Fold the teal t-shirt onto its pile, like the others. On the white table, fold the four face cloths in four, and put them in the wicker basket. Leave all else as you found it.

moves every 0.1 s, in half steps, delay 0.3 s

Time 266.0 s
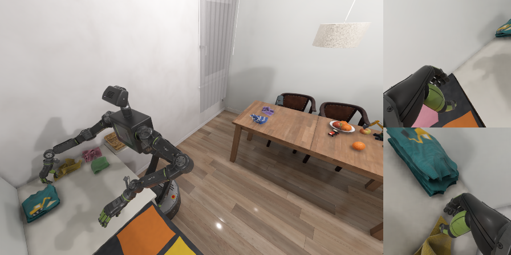C536 R210749423503600506463507407031t515524625i521570626m504570626r487571621l473573609e271688493 L383712335468591472569542559051t515486625i521420625m504420626r487420622l472417610e486651375

Ri500501500
hold
Rt501500499
Rt501503499i500499500m500499500r500495500l500495500
R502502504t501508498i500497499m500498499r500493500l500493500
R503502506t501513498i500494499m500497499
Rt501518496i500491498m500496499
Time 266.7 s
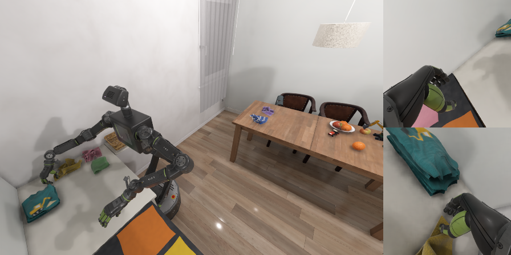C536 R210751423503600506463507407031t515523624i521569625m504570625r487571621l473572609e271689492 L383712335468591472569542559051t515486625i521420625m504420626r487420622l472417610e486651375

R503500506
Rt501514495i500493498m500495499r500498500l500498500
R502498504t501509497i500494499m500495499r500497500l500497500
R501498505
R501496505t501506498i499495499m500497499r500497500l500498500
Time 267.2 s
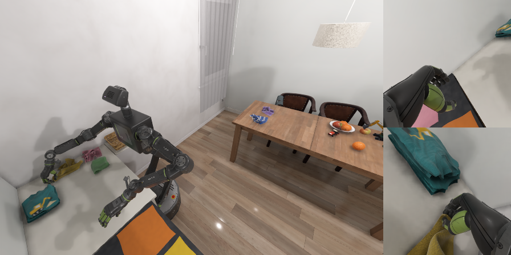C536 R210751424503600506463507407006t516542620i521560623m504566624r487564621l472566609e271689493 L383712335468591472569542559051t515486625i521420625m504420626r487420622l472417610e486651375

R501496505t501507498i499494498m500497500r500497500l500497500
R502496504
R502498504t501507497i500493498m500498500r500498500
R504498505t501508497i500492498m500498500r500498500l500498500
R503498506
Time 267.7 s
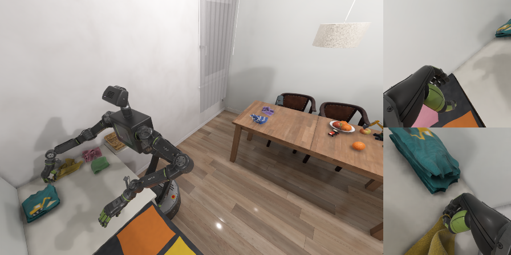C536 R211751425503600506463507407000t516545620i520559624m504560623r487559621l472561609e271689494 L383712335468591472569542559051t515486625i521420625m504420626r487420622l472417610e486651375

Rm500498500
Rt501509496i500491497m500497499r500499500l500499500
Rr500498500l500499500
hold
Ri499491497l500499500
Rt500510496
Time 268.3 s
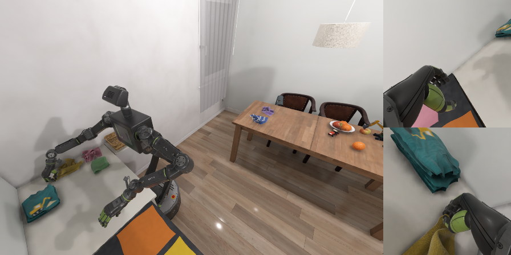C536 R211751426503600506463507407000t517545620i521559624m504557624r487556621l472558609e272689495 L383712335468591472569542559051t515486625i521420625m504420626r487420622l472417610e486651375

hold
Ri500490497
Rt501510496m500498499l500499500
R502496501
R502488504r500499500
R505478507m500497500
R507464508
R508454509t501511496
R508452509i499489497l500499500
R508454509m501497499r500499500
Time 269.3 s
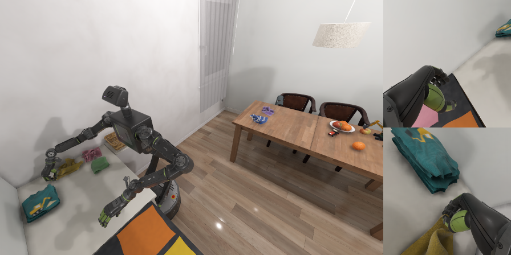C536 R212748426503600506463507407000t517545621i522558625m504557624r487554621l472557609e271689497 L383712335468591473569542559051t515486625i521420625m504420626r487420622l472417610e486651375

R507460508t501512495i499488496l501498500
R506470506500500500500m501496499r500498500
R503484502m500496498
Ri498488496l500499500
hold
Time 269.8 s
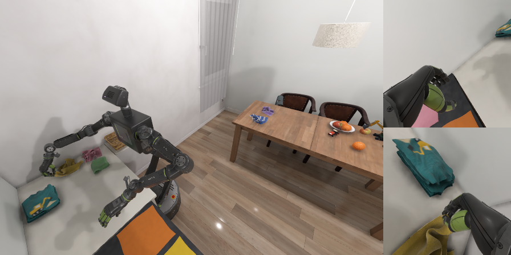C536 R213737429503600506463507407000t517545621i522558625m504556625r487553621l472555609e270685503 L383712335468591472569542559051t515486625i521420625m504420626r487420622l472417610e486651375

R502498501
R502494504t501513494
R505482507496500500500 L497498505502500504500
R508464514490502501500 L492496507508498507500
R513444521485502503500 L487496511512498511500
R515428525480504502500e502466568 L483496513514498515500
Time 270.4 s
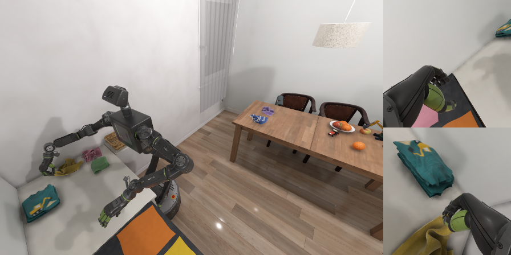C536 R214736429503600507463507407000t516545622i520558626m504556624r487552621l473554609e270685504 L383712335468591472569542559051t515486625i521420625m504420626r487420622l472417610e486651375

R519424527478504501500 L481496517516498516500
R519422527477502500500 L481496517518496517500
R519422527479502500500 L482496515518496517500
R518422529479504500500 L480496514516496516500l500501500
R519422527478504501500 L480496514516498516500
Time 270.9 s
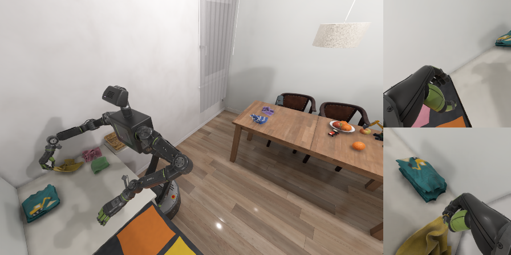C536 R217721433501600492460493408000t516545621i520558626m504556624r487552621l473554609e271678519 L379711338458589482563543565051t515486625i521420625m504420626r487420622l472417610e485651374

R521424524478502501500e521476547 L482498515516498516500
R522424518479502500500 L482498515516496516500
R523426511479504497500 L481498517518496517500t500499500i500501500
R524426498481504496500 L480498514518498517500
R526426487481504496500 L480498514516498516500
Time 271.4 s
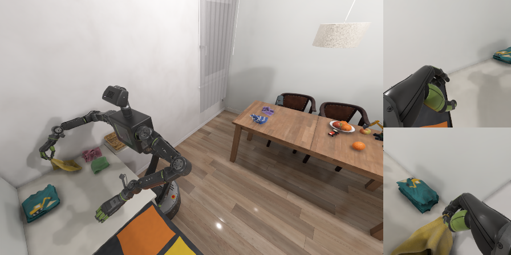C536 R222701440499596472458475413000t516546621i520558626m504556624r487552621l473554609e275667535 L373711342445583494554541573051t515487625i521420625m504420626r487420622l472418610e483653372

R527424481481504496500 L480498514516496516500
R528426479482504494500 L482498515516496516500m500501500r500501500
R528426479482504494500 L482498515516496516500
R530426480480504495500e497492501 L480498514516496516500
R530426480480504495500 L480498514516498516500
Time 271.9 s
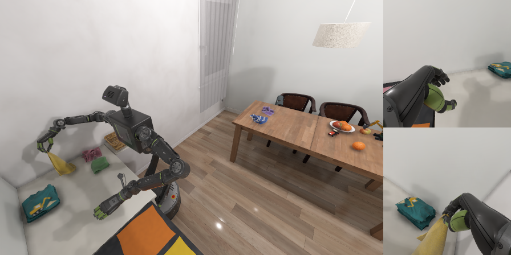C536 R228681438501590455454461420000t516546621i520558626m504556624r487552621l473554609e278671538 L366710347433574504546537581050t515486625i521421625m504420626r487420622l472418610e481656371

R531430479482504494500 L481498517518498517500
R537444468486504496500 L481498517518496517500
R548462456491502499500 L480498514516496516500
R555476449495502501500 L480500514516498516500
R559482446 L480498514516498516500t500499500m500501500l500501500
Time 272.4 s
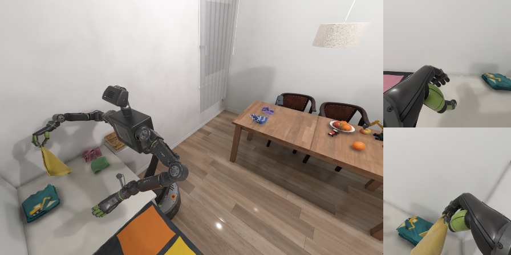C536 R236662432503581441449451430000t516546621i520558626m504556624r487552621l473554609e277669537 L360709351422561513538530587049t515486625i521421625m504421626r487420622l472418610e478661369

R560484445497500501500 L479498516516496516500
R557484445497502501500 L479498516516496516500e490538506
R557482445496502502500 L478498517516498516500e491546511
R559482446 L480500518516498516500t500499500r500501500e492552518
R562484446496500500500 L481498517515496518500i500501500e492558526
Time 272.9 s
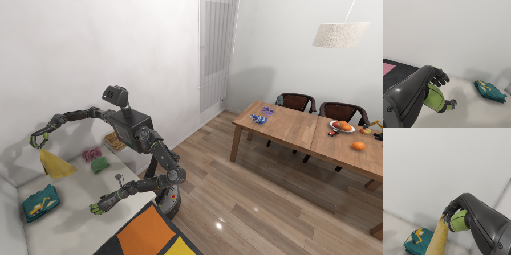C536 R249655418502578437448447433000t516546621i520557626m504556624r487552621l473554609e273656536 L354709355413546519532522592049t515485625i521421625m504422626r487420622l472419610e475668369

R563484444 L481498517515496518500e493562533
R560484445496502500500 L478500517518496517500e489564535
R558482444 L478498517518498517500e488562537
R560482445496502500500 L478498517516498516500e484562539
R558482448495500501500 L479498516516496516500e483558541
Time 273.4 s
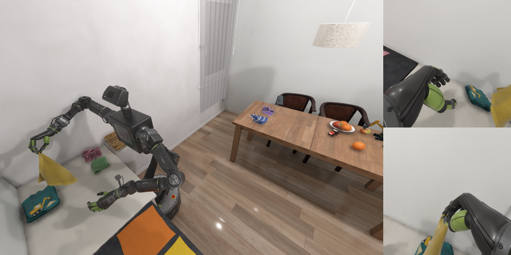C536 R265652403500576436448445435000t516546621i520558626m504556624r487552621l473554609e270626526 L348708360407529522526513596047t515484625i521422625m504422626r487421622l472419610e473683374

R549486459 L483498513513496514500e484548535
R535490472 L489498512508498509500e488534525
R520494486 L495498509504500505500
hold
hold
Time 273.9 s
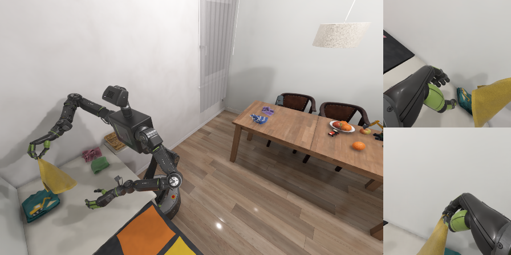C536 R279648389499574433448442437000t516546621i520558626m504556624r487552621l473554609e268613508 L342708363403511522522502597047t515484625i521422625m504422626r487421622l472419610e469698384

hold
hold
hold
R502496501 L503498499
hold
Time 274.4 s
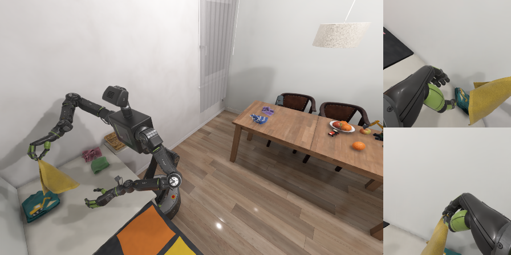C536 R281647387499574433448442437000t516546621i520558626m504556624r487552621l473554609e268612505 L341708364403509522522500597047t515484625i521422625m504422626r487421622l472419610e468700386

hold
hold
hold
hold
hold
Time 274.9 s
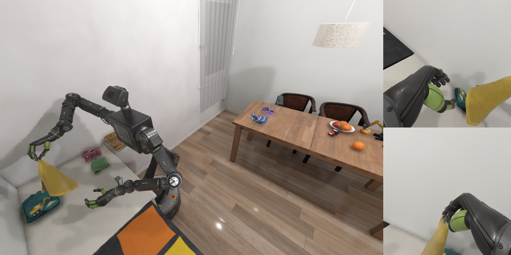C536 R281647387499574433448442437000t516546621i520558626m504556624r487552621l473554609e268612505 L342708364403509522522500597047t515484625i521422625m504422626r487421622l472419610e468700386

hold
hold
hold
hold
hold
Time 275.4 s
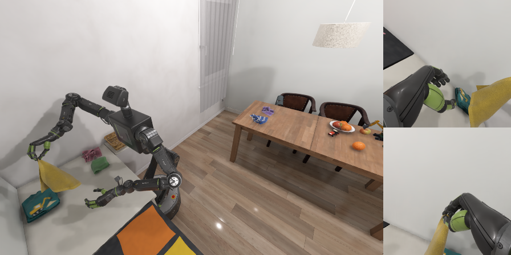C536 R281647387499574433448442437000t516546621i520558626m504556624r487552621l473554609e268612505 L342708364403509522522500597047t515484625i521422625m504422626r487421622l472419610e468700386

hold
hold
hold
hold
hold
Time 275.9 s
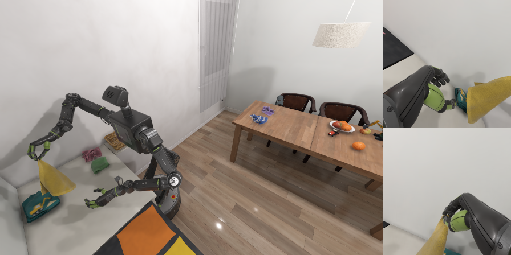C536 R281647387499574433448442437000t516546621i520558626m504556624r487552621l473554609e268612505 L342708364403509522522500597047t515484625i521422625m504422626r487421622l472419610e468700386

hold
hold
hold
hold
hold
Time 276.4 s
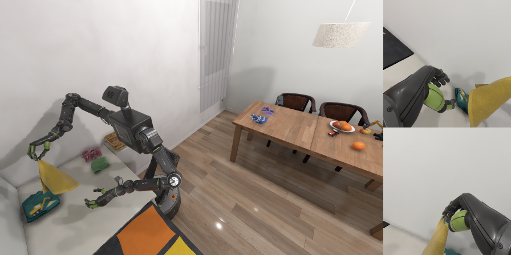C536 R281647387499574433448442437000t516546621i520558626m504556624r487552621l473554609e268612505 L342708364403509522522500597047t515484625i521422625m504422626r487421622l472419610e468700386

hold
hold
hold
hold
hold
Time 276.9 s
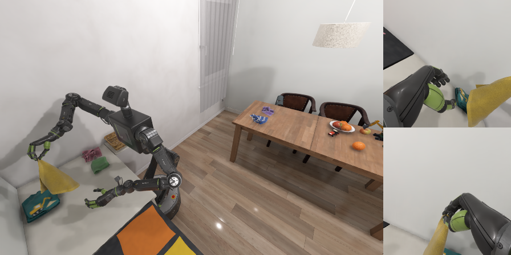C536 R281647387499574433448442437000t516546621i520558626m504556624r487552621l473554609e268612505 L342708364403509522522500597047t515484625i521422625m504422626r487421622l472419610e468700386

hold
hold
hold
hold
hold
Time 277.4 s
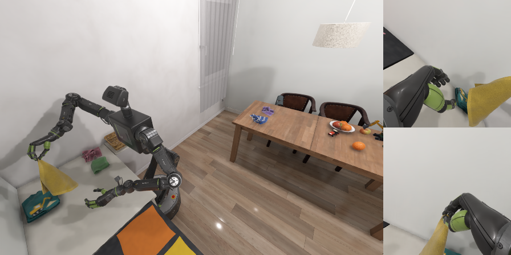C536 R281647387499574433448442437000t516546621i520558626m504556624r487552621l473554609e268612505 L342708364403509522522500597047t515484625i521422625m504422626r487421622l472419610e468700386

hold
hold
hold
hold
hold
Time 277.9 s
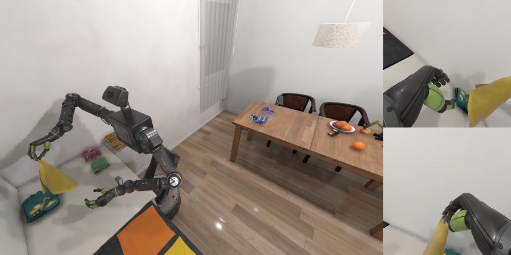C536 R281647387499574433448442437000t516546621i520558626m504556624r487552621l473554609e268612505 L342708364403509522522500597047t515484625i521422625m504422626r487421622l472419610e468700386

hold
hold
hold
hold
hold
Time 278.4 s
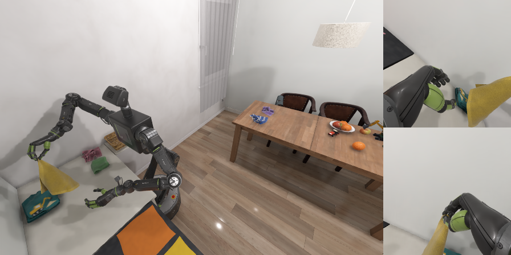C536 R281647387499574433448442437000t516546621i520558626m504556624r487552621l473554609e268612505 L342708364403509522522500597047t515484625i521422625m504422626r487421622l472419610e468700386

hold
hold
hold
hold
hold
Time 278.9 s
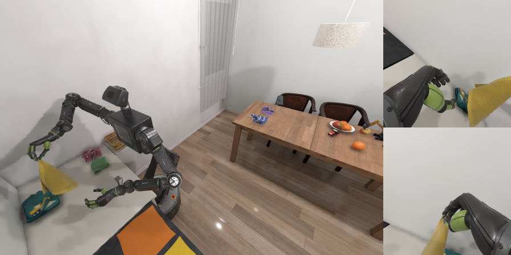C536 R281647387499574433448442437000t516546621i520558626m504556624r487552621l473554609e268612505 L342708364403509522522500597047t515484625i521422625m504422626r487421622l472419610e468700386

hold
hold
hold
hold
hold
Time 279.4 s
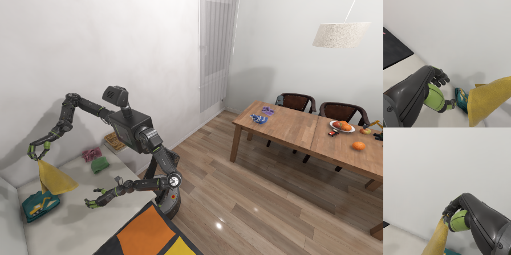C536 R281647387499574433448442437000t516546621i520558626m504556624r487552621l473554609e268612505 L342708364403509522522500597047t515484625i521422625m504422626r487421622l472419610e468700386

hold
hold
hold
hold
hold
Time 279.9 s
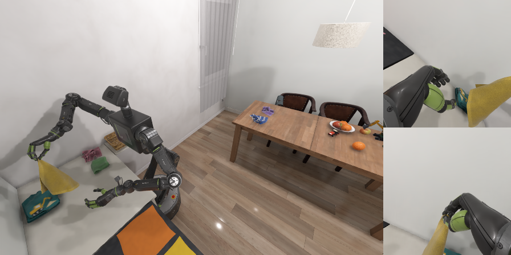C536 R281647387499574433448442437000t516546621i520558626m504556624r487552621l473554609e268612505 L342708364403509522522500597047t515484625i521422625m504422626r487421622l472419610e468700386

hold
hold
hold
hold
hold
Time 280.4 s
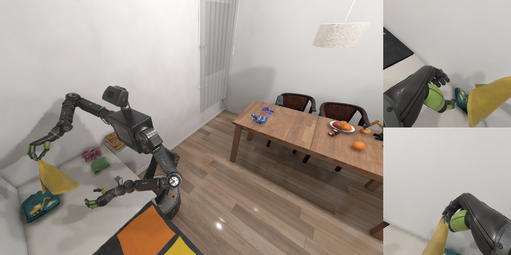C536 R281647387499574433448442437000t516546621i520558626m504556624r487552621l473554609e268612505 L342708364403509522522500597047t515484625i521422625m504422626r487421622l472419610e468700386

hold
hold
hold
hold
hold
hold
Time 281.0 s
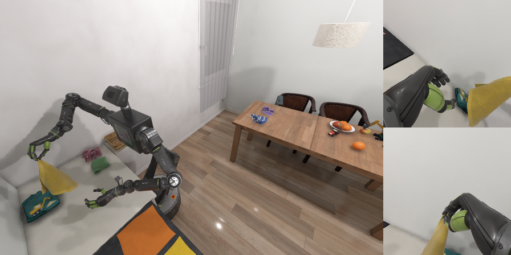C536 R281647387499574433448442437000t516546621i520558626m504556624r487552621l473554609e268612505 L342708364403509522522500597047t515484625i521422625m504422626r487421622l472419610e468700386

hold
hold
hold
hold
hold
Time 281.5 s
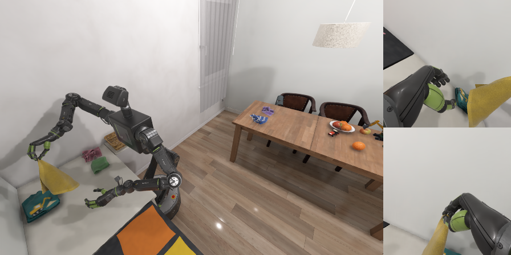C536 R281647387499574433448442437000t516546621i520558626m504556624r487552621l473554609e268612505 L342708364403509522522500597047t515484625i521422625m504422626r487421622l472419610e468700386

hold
R502500504498496499500
R504502505497488501500
R504504505499482502500
R504504505500476500500
R507504504500472500500
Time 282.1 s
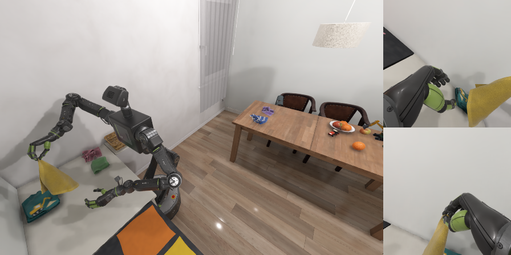C536 R282647387501574433449442436000t516546621i520558626m504556624r487552621l473554609e268612505 L342708364403509522522500597047t515484625i521422625m504422626r487421622l472419610e468700386

R507504504498472499500
R507504504498474499500t502513495
R507504504500474500500
R510506503500472500500
R510506503497472501500i500488495r500499500
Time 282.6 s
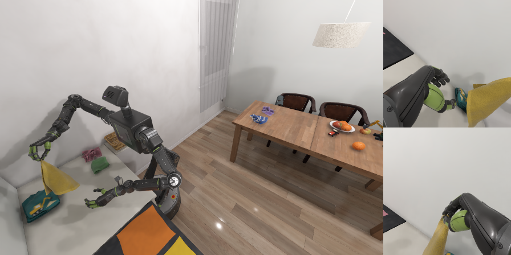C536 R283649387516573434465442427000t516546621i520557626m504555624r487552621l473554609e267616510 L342708364403509522522500597047t515484625i521422625m504422626r487421622l472419610e468700386

R508506502498472499500m500495498l500499500
R508506502500472500500
R508504502500472500500
R508504502500474500500
R508506502500474500500
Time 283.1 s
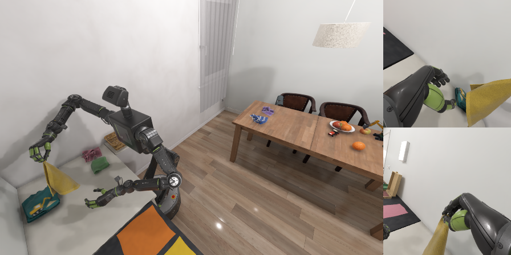C536 R286651388533573440485441421000t516547622i521557625m504556625r487551621l472553609e267617510 L342708364403509522522500597047t515484625i521422625m504422626r487421622l472419610e468700386

R510506503497472501500
R510504503497472501500
R509504501500472500500
R509506501500474500500
R509506501500474500500
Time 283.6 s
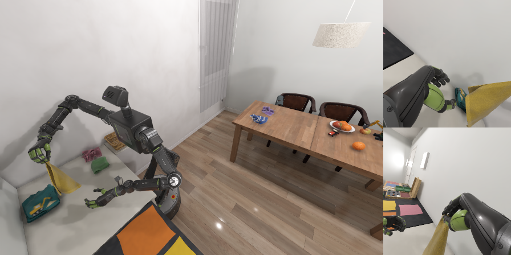C536 R288653389547572449506440420000t516547622i522557625m503556625r487551621l472553609e266616505 L342708364403509522522500597047t515484625i521422625m504422626r487421622l472419610e468700386

R509504501498472499500
R509504501498472499500
R508504502500478500500
R506502501500486500500
R505500503500492500500
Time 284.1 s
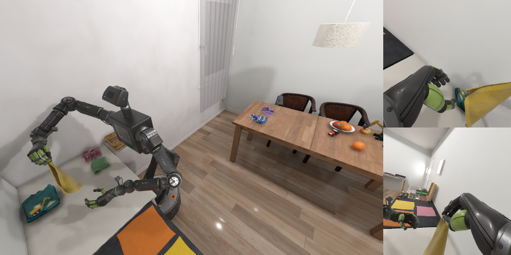C536 R290655389558572462525440424000t516547622i522557625m503556624r487551621l472553609e265616496 L342708364403509522522500597047t515484625i521422625m504422626r487421622l472419610e468700386

hold
hold
hold
hold
hold
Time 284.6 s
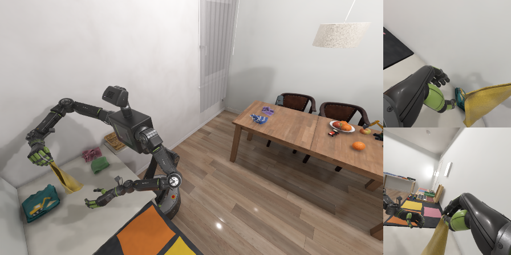C536 R291656389562572468533440427000t516547622i522557625m503555624r487551621l472553609e265616491 L342708364403509522522500597047t515484625i521422625m504422626r487421622l472419610e468700386

hold
hold
hold
hold
hold
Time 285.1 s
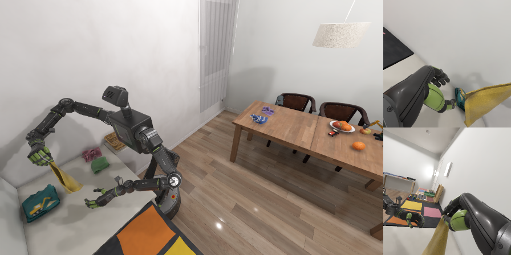C536 R291656389562572468533440427000t516547622i522557625m503555624r487551621l472553609e265616491 L342708364403509522522500597047t515484625i521422625m504422626r487421622l472419610e468700386

hold
hold
hold
L485498503t500499500m500501500r500501500l500502500
L466496503500502500500t500494499i500503500m500502499r500504500l500504500e466522499
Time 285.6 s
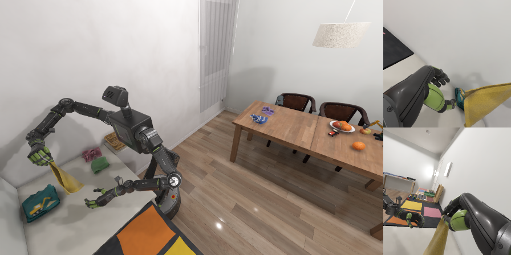C536 R291656389561572468533440427000t516547622i522557625m503555624r487551621l472553609e265616491 L342708364403509522522500597047t515484625i521422625m504422626r487421622l472419610e468700386

L445496503t500497500i500504500m500503500l500503500e446532497
L431494504499504502500t500494499m500502499r500504500l500504500e432532493
L423494506499504502500t500498500i500503500m500504500r500503500e424532491
L424494507500504500500t500495500i500503500m500501500r500503500l500503500e425528494
L439496506500504500500t500499500m500503500e438522499
